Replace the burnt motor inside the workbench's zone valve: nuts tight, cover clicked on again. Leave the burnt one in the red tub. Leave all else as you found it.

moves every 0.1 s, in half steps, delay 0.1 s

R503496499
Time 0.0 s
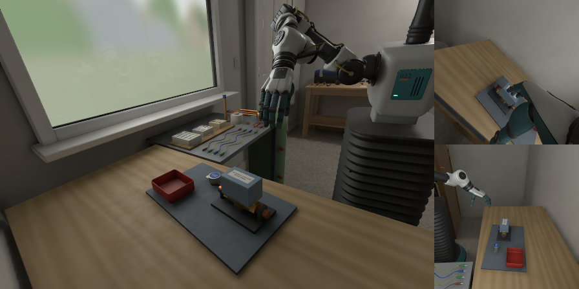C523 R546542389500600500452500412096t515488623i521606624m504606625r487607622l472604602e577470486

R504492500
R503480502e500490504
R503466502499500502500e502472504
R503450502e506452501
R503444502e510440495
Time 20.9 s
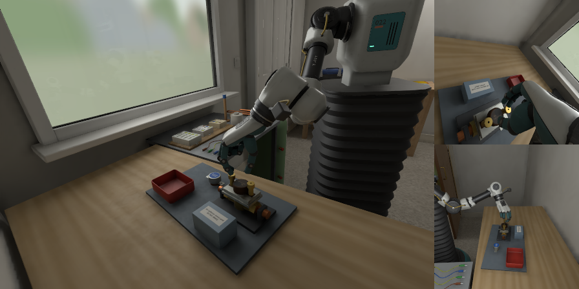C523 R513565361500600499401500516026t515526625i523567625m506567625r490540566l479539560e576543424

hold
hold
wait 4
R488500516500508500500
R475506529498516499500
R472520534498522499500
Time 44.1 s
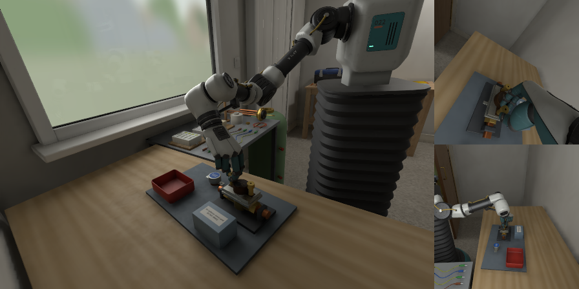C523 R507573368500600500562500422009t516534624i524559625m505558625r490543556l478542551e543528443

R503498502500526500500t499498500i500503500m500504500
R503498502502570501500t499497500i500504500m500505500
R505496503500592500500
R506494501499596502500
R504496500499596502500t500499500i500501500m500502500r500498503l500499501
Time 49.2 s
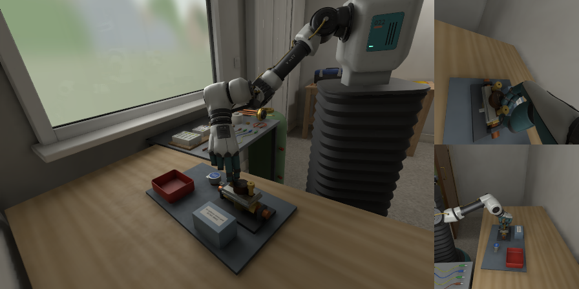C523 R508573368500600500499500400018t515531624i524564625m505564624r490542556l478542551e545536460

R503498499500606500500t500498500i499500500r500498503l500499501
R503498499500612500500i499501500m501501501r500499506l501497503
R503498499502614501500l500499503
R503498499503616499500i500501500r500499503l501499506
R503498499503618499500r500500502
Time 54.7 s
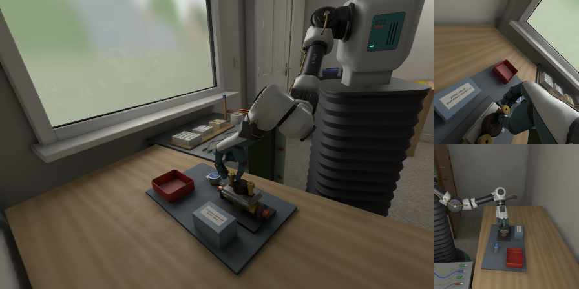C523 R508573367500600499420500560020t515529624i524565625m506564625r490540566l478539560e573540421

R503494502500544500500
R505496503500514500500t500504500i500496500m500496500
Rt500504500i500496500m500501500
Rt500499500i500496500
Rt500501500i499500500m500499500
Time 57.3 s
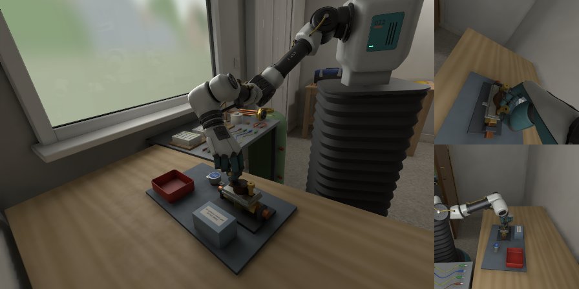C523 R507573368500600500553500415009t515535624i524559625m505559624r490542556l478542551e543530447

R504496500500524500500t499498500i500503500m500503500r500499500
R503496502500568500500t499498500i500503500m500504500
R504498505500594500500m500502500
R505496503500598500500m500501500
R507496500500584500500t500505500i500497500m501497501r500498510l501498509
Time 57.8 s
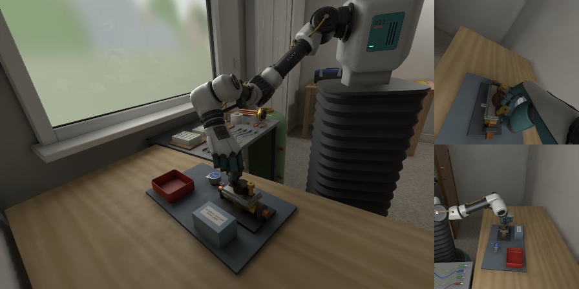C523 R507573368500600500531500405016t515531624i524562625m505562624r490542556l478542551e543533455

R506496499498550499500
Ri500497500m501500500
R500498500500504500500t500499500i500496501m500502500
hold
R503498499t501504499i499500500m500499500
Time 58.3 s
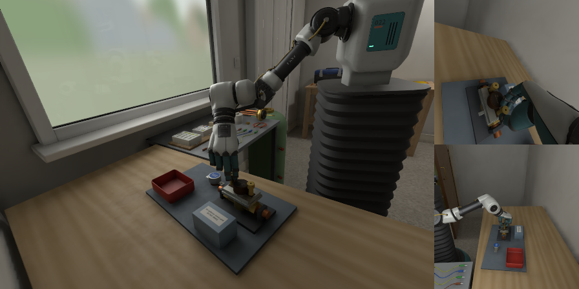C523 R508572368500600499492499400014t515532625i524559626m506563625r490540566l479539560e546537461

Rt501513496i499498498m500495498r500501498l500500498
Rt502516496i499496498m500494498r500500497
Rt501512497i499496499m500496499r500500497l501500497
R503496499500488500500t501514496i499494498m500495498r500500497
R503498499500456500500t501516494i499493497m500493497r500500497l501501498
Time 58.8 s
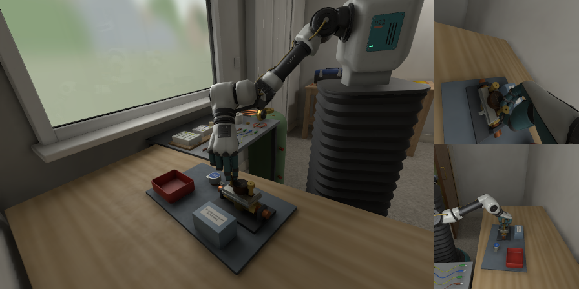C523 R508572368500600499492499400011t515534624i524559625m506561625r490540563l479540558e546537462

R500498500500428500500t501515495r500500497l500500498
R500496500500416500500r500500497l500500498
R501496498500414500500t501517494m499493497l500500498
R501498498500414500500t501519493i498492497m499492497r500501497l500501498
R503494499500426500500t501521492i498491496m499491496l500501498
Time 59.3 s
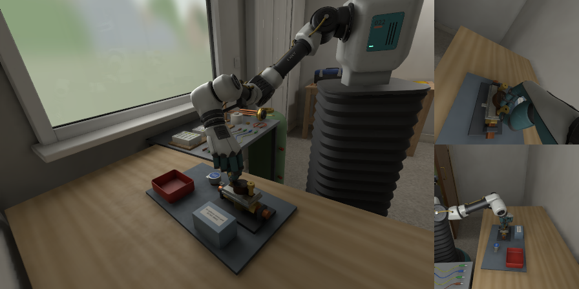C523 R507573368500600500545500411010t515535624i524559625m506561625r490540559l479540554e543531450

R506490499500454500500l500501498
R504488500r500501499l500501498
Ri498491497
Rt504518493i498492497r500501499
Rt503513496i498494498m500493497r500501499
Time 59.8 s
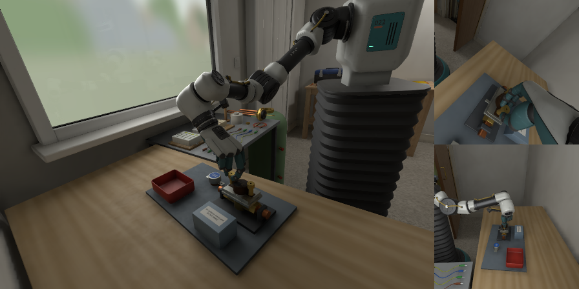C523 R507572368500600500573499432009t513536624i524558624m506561625r490541557l478542551e543526438

R504496500
Rr499501499
hold
hold
R503478502500502500500
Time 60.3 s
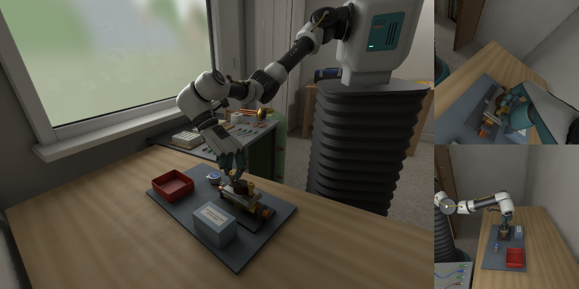C523 R507571368500600500573500431010t514535624i523559625m506561625r490543556l478542551e543526438

R501462503500508500500
R491460506500518500500
R482474510500530500500
R474484512500536500500
R471490513500540500500
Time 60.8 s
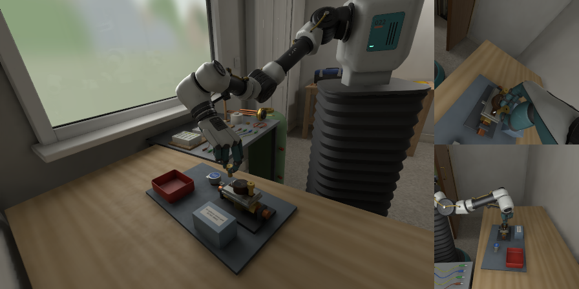C523 R505565369500600500562500421010t514535624i523559625m506561625r489543556l478542551e541525445

R471494513500540500500
R471496513500540500500
R468496513500540500500
R470496514499540502500
R470496514499540502500
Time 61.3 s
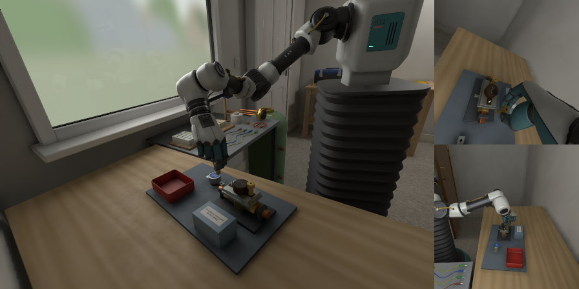C523 R497565371501600500535500406010t514535624i523559625m506561625r489543556l478542551e538526452

R471496513499540502500
R469500512500540500500
R471504513500538500500
R472508511500538500500
R475512510500540500500
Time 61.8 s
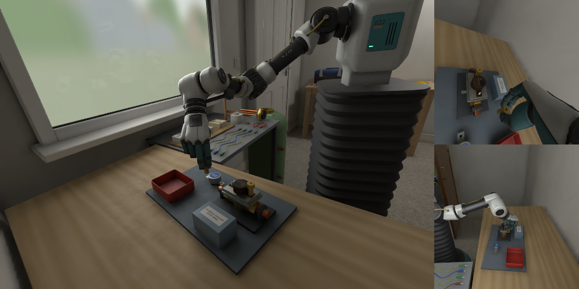C523 R489566374500600500501500400010t514535624i523559625m506561625r489543556l478542551e537526460

R478518510500540500500
R482522510499540502500
R487524506499540502500
R491528504500540500500
R496528502500538500500t503515495i499493498m500492497
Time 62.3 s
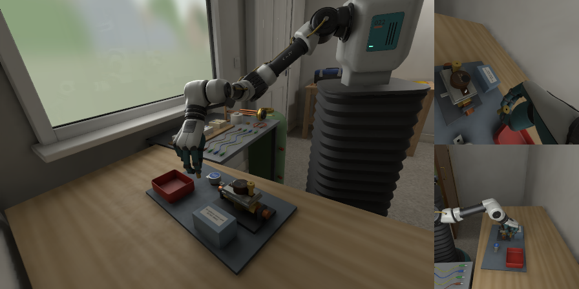C523 R483571376500600499467500406010t514535624i523559625m506561625r489543556l478542551e539529463

R498532503502538501500t503513496m500493497
R501532503501540503500
R502532501500540500500
R504536500500534500500t502514495
R503540499502526501500t502513496
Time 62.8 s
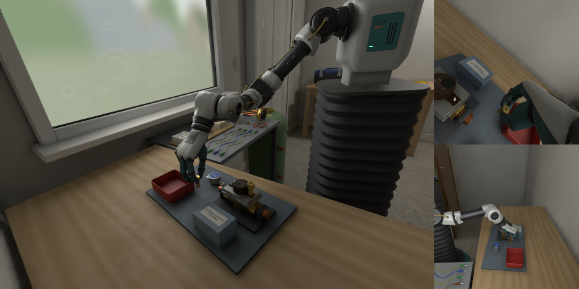C523 R482580377500600499437500422010t515535624i524559625m506561625r489543556l478542551e546536460

R503542499502514501500
R502538501
R502528501
R503520502499500502500
hold
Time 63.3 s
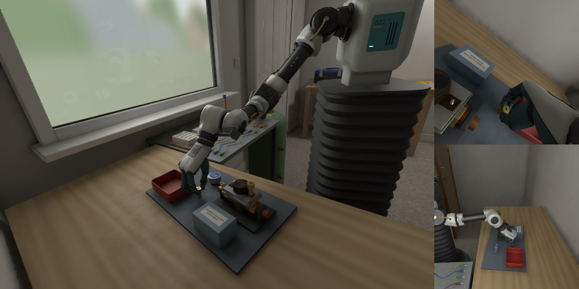C523 R482590377501600500429501430010t515535624i524559625m506561625r489543556l478542551e551541456

hold
Rt502516495i498492497m500492497
Rt502518494i498491497
Rt503520493i498490496m500490496
Rt503519493
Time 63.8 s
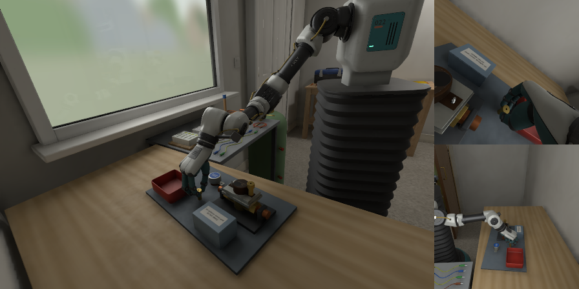C523 R482591376500600499428499430009t514536624i524559625m506561625r489543556l478542551e551541456

hold
R502500501t501510497i499495498m500495498
Rt500501500i500501500m500501500
Rt500498500i500502500m500502500
Rt500496500i500504500m500504500
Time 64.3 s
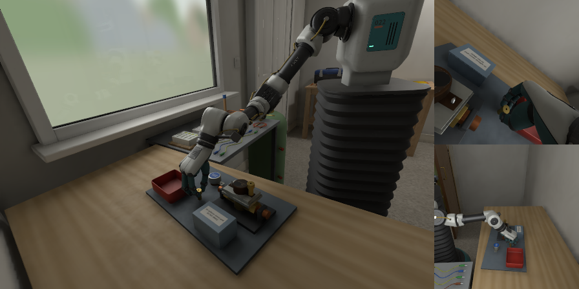C523 R482591377500600500428499430012t514534625i524560625m506562625r489543556l478542551e551541456

Rt500491499i500508500m500508500r500499502l500499501
Rt501491500i500509501m500508501r500498506l501497503
Rt501494500i500505501m500503501r500499504l500499504
Rl501499503
R503484502500502500500t500501500i500498500m500497500r500499505l500501504
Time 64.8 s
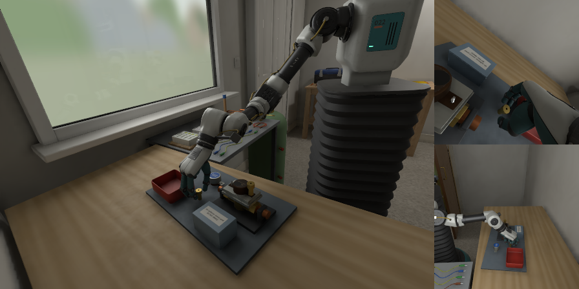C523 R482591377500600500428500430029t515525624i524569626m506570626r490541560l478540554e551541456

R502464501
R502440501500510500500r500499504
R502426501500522500500l501500501
R506420499500532500500r500500501
R510416495500538500500
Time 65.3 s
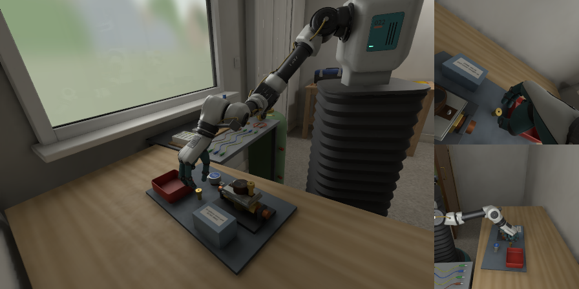C523 R482580377500600500422500438026t515526624i524567626m506567625r490540565l478540558e549540457

R525422487500540500500l500499501
R544436478500540500500
R561456470501538498500
R571474461501538498500l501500501
R576490457501538498500
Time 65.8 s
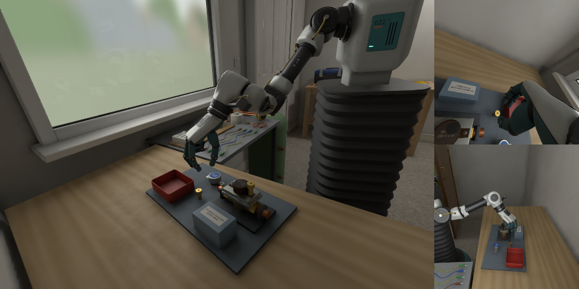C523 R491565372500600499406500467026t515526624i524567626m506567625r490540566l478539559e553541448

R577498458502538501500
R577496458502538501500
R576496460500538500500
R573496463500536500500
R568500467500534500500
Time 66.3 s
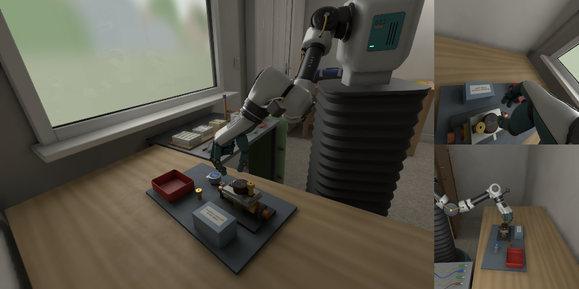C523 R511565360500600499400500503026t515526624i524567626m506567625r490540566l479539560e574544426

R552500473500526500500
R538504481500520500500
R521506492500512500500
R511502497
hold
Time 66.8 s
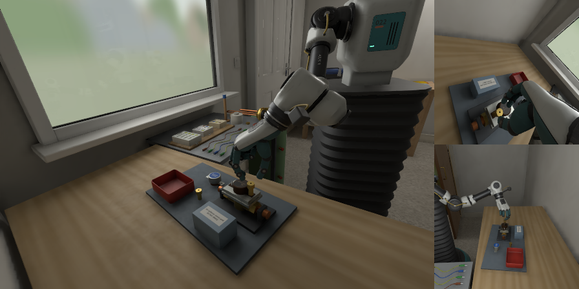C523 R519566356500600499402500519026t515526624i524567626m506567625r490540566l479539560e581542419

hold
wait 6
R501498503
hold
hold
hold
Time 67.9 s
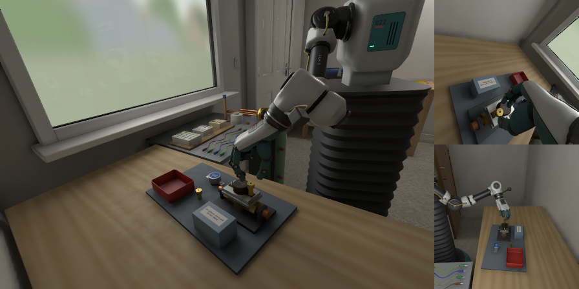C523 R519566356500600499402500518026t515526624i524567626m506567625r490540566l479539560e581542419

R502504501500506500500
R502512501502514501500
R502518501503518499500
R502518501500516500500
R502514501500514500500
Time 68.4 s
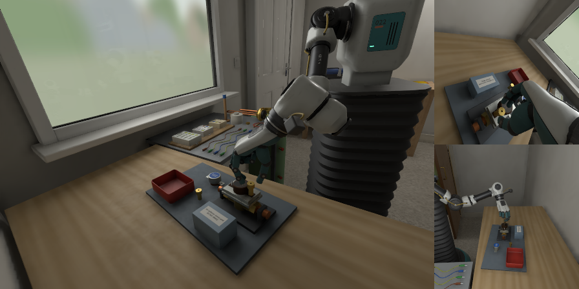C523 R519570356500600501404500527026t515526624i524567626m506567625r490540566l479539560e581541418

R503510502500510500500
R502506501500508500500
R502504501500506500500
R502500501
hold
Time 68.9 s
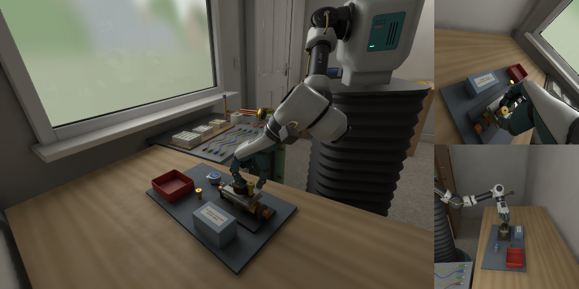C523 R519573356500600500406500535026t515526624i524567626m506567625r490540566l479539560e581540416

hold
Rt500505500i500494500m500495500
hold
Ri499494500m500495500
Rt500504500i499494500m500495500
Rt500504500i500494500m500495500
Rt500499500i500494500m500495500
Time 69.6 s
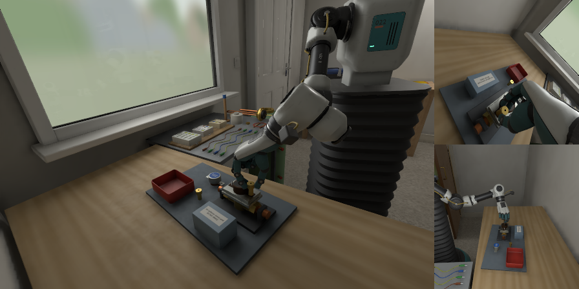C523 R519573356500600500406500535013t515531624i524559626m506560626r490540566l479539560e582540416

Rt500502499i500497499m500499499
Rt501510497i499495498m500497498r500501499l500500499
Rt502518495i498493497m500494497r500500497l500500497
Rt502521493i498490496m500491496
R503496502500478500500r500500497l501500497
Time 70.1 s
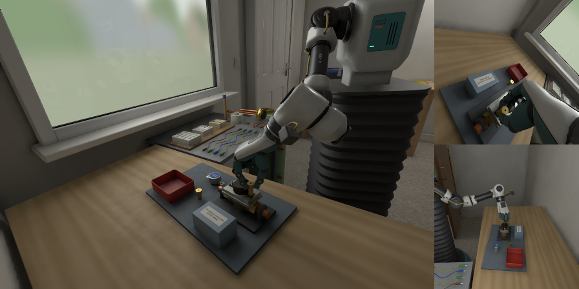C523 R519573356500600500406500535010t515533624i524557626m506558625r490540564l479540558e582540416

R502496501500438500500i498489496m500491496r500500497
R501496503498404499500i497489496l501501498
R502496504498390499500r500500497l500500498
R502496504500388500500
R501496503499390502500m499491496r500501497l500500498
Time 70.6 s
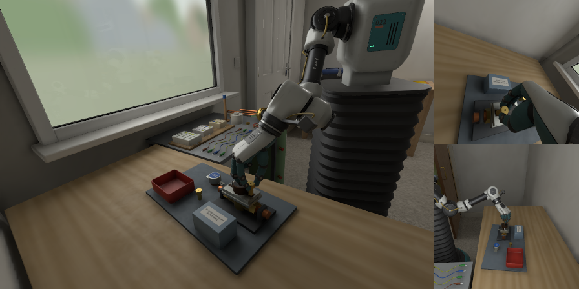C523 R519573356501600501408501462009t516533624i524557626m507558625r490540560l479540554e578549433

R501496503500392500500
R501496503498390499500
R501496503498390499500r500501498l500501498
R501496503498388499500
R501496503501390498500
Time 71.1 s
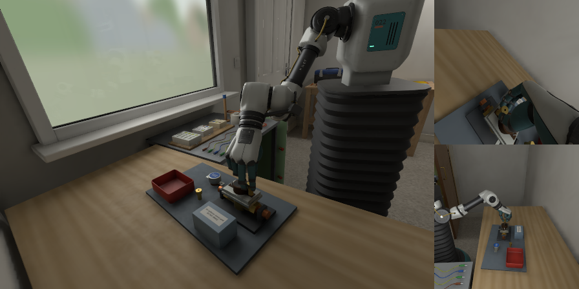C523 R519573356500600500477500403009t516534624i524557626m506557625r490541557l478541551e560546447

R501496503501394498500r500502499l500501500
R500496504499396497500
R498496503499396497500
R498496503499410497500t500512497i498493498m500495498
R501496503500448500500t500502500i500498500m500499500r500499500
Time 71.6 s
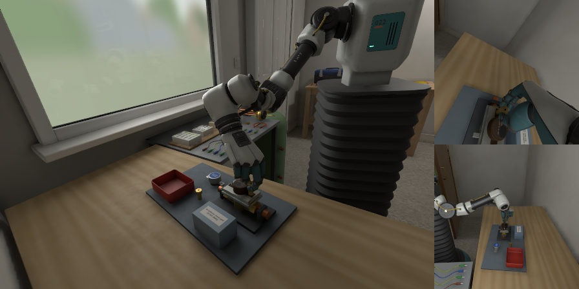C523 R519573356500600500554500416009t517534624i524558626m506557625r490543556l478542551e551535439

R501496503500498500500t500498500i500501500m500502500
R501498506502550501500t499496499i500503499m500504499
R501498506503586499500t499495499i500508499m500506499r500499502l500499501
R503498502500602500500t499496500i499506499m500506500r500497503l501498503
R504496500500606500500t499499501i499505499r500499505l501498506
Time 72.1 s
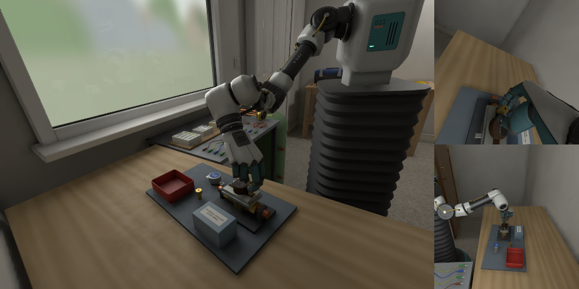C523 R518573357500600501523501403022t516528624i524565626m506564625r490541558l478541552e552539445

R506496499500610500500i499500500m500501501l500500504
R506496499500614500500m500499500r500500503l500500502
R506498499499616502500i500498500r499501504l500500502
R506498499502618501500
R503498499502616501500r500500502
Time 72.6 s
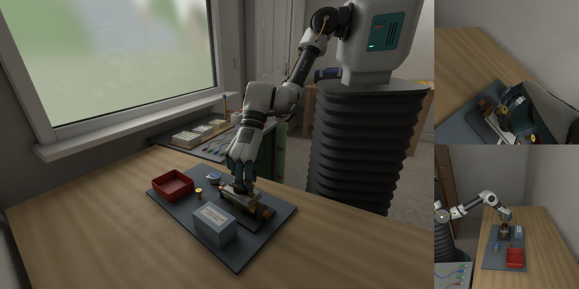C523 R519573356501600500433500426021t516529625i524565625m506565625r490541564l478540558e570550442

R503498499502616501500r500500502l501500501
R503500499502618501500
R504498498503618499500r500500501
R504496498503618499500l500499501
R504496500504616500500
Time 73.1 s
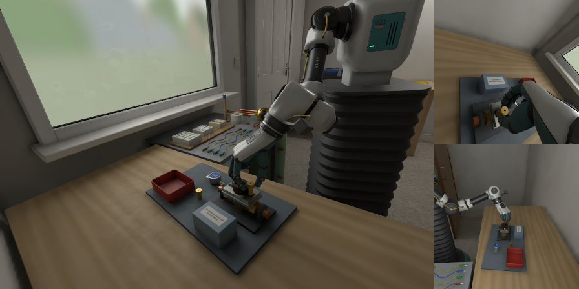C523 R519573356501600499400501506021t516529625i524565625m506565625r490541566l479540559e581547426

R504496500504606500500
R504494500502594501500
R503494502500578500500t499506500i500495500m500495500
R502494504500548500500
R502494504500520500500t500506500i500495500m500495500
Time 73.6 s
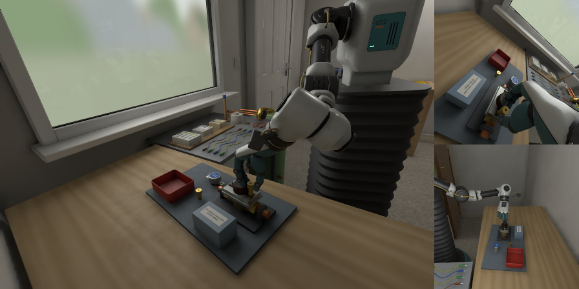C523 R519573356500600500436500577016t515531625i524562625m506562625r490541566l478539560e579528406

Rt500501499i500495500m500499500
Ri500495500
hold
Rt501510498i499498499m500496499
Rt502518495i498495497m500493497r500500497l501500498
hold
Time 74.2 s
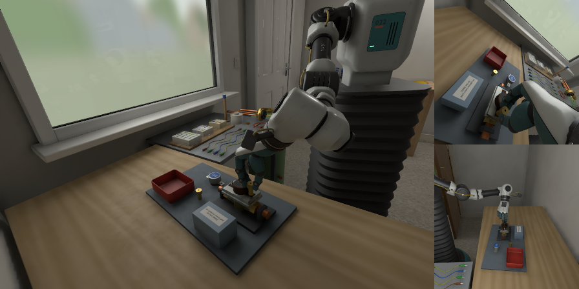C523 R519573356500600500439500579011t515532625i524558626m506560625r490541566l479539560e578525404

Ri499494497r500500497l501501497
R503496502i499493498m499493497r500500497
Rl501500497
Rr500500497l500500498
hold
Rt501515495r500501497l500500498
hold
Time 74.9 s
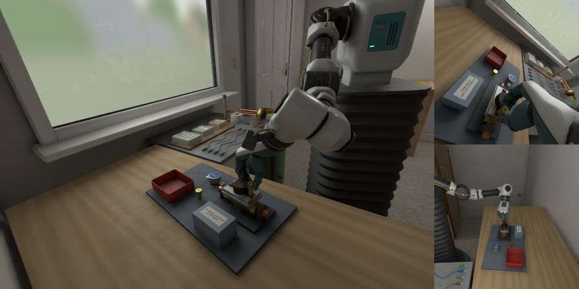C523 R519573356500600500439500579010t515534624i524558625m506559625r490540560l479540554e578525404

R503496502500476500500r500501497l500501498
R503496502500444500500
R502496504500420500500
R502496504500404500500r499501499l500501499
R502496504500392500500t500516495i498492497
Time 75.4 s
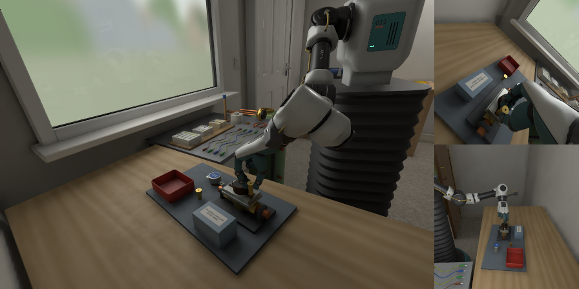C523 R519573356501600500413501549010t515534624i524558625m505559625r490541557l478541552e581535411

R502496504500384500500t500518494i498491497m500492497r500501499l500501499
R502496504500382500500t501520493i498490496m500491496
R501496503498382499500
R501496503498382499500i498489496
R501496503497382501500t500519493m500492496
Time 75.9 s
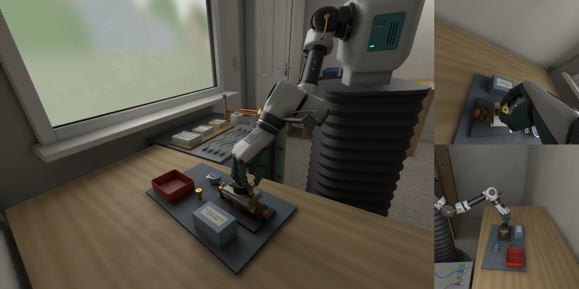C523 R519573356501600501416501446009t515535624i524558625m506559625r490543556l478542551e575550436

R501496503498382499500
R501496503498384499500
R499496502499384497500
R499496502499388497500
R499496502499392497500
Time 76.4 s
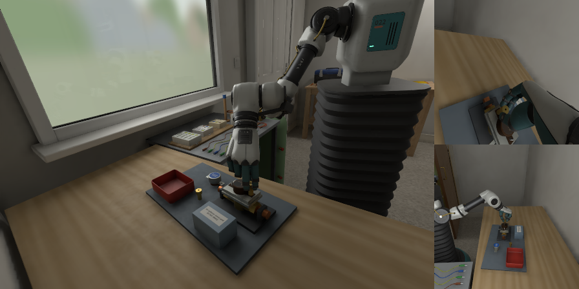C523 R519573356500600501499501400009t515535624i524558625m506559625r490543556l478542551e556543447

R500496500498394499500
R500496500499392497500
R500494500499420497500t500509497i499495498m500496498
R502494501499458497500t500499500i500501500m500501500
R502496501500516500500t500498500i500502500m500503500
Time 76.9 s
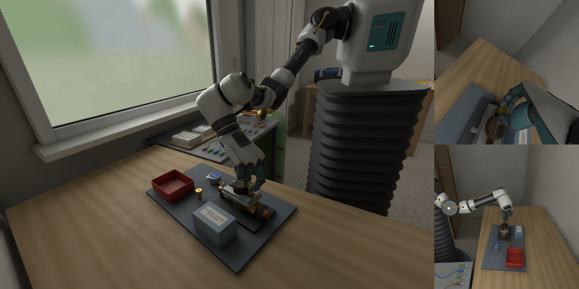C523 R519573356500600500565500424010t515534624i525558625m506559625r490543556l478542551e551532435

R501496503500564500500t500496500i500504500m500504500
R502496504500594500500i500504500m500504500
R503496502500604500500t500497500m500502500
R506496499500608500500
R506496499500610500500
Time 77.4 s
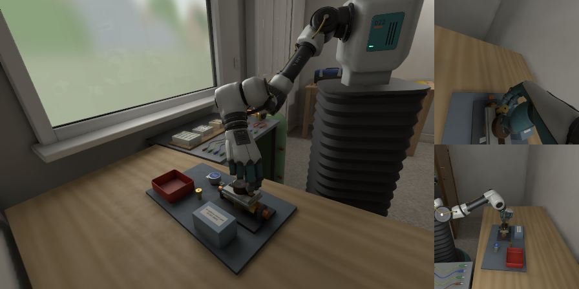C523 R518573357500600501509501400019t515530624i525564626m506564625r490543556l478542551e553540446

R506496499500614500500i499501500r500500503l500499503
R503498499500616500500r500499503
R503498499500618500500r500498507l501498506
R503498499502616501500m500501500r500499504l501499503
R504498498503618502500l500500503
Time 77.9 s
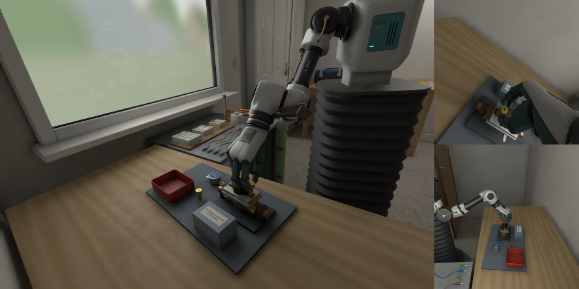C523 R519572356501600499422500437020t515529624i524565626m506564625r490541561l478540556e571550441

R506498499503616502500r500500502l500500502
R506498499502616501500
R503496499503618499500r500500502
R503496499503614499500r500500502l501500501
R503494499503602499500
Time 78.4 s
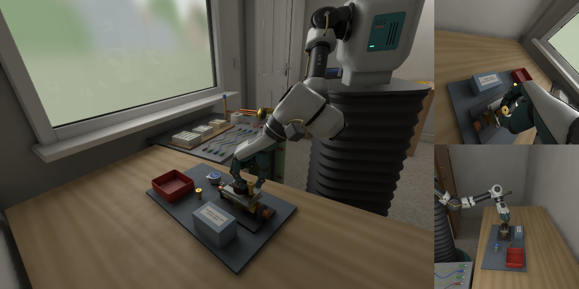C523 R519573356501600499405501532021t515529624i524565626m506565625r490541564l478540558e582543420

R503496502502592501500
R503494502502570501500t500505500i500494500m501496500l500499501
R503494502500540500500
Rt500505500i500494500m500496500
R502496504500502500500i500494500m500495500
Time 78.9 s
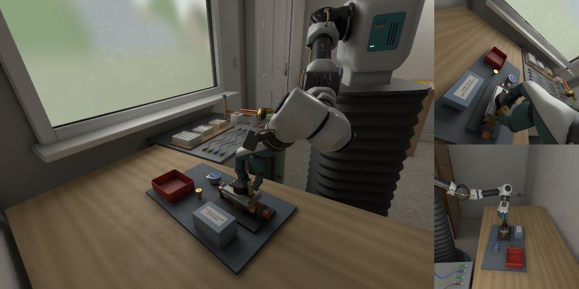C523 R519573356500600500439500579013t515533625i524560626m507562625r490541565l479539560e578525404

Rt501504499i499497499m500498500
Rt501512496i499494497m500496498r500500498l500501498
Rt502520492i498492496m499494496r500500497l501500497
R503496502500494500500t502521492i498491496m499493496l501501497
R503496502500466500500i498490497m499492497r500500497l501501497
